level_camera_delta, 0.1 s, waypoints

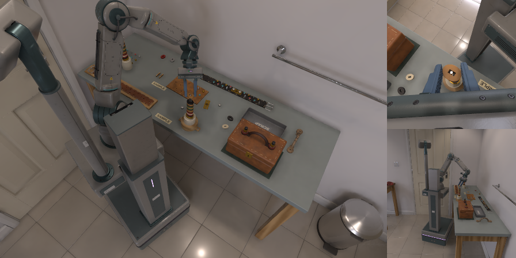R 14 873 797, 4 78 -62, -100 0 -6, 32. Base. Camera 1118, 3 82 57, 100 -3 0

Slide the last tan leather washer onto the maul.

R501520500500502500490 B500500500
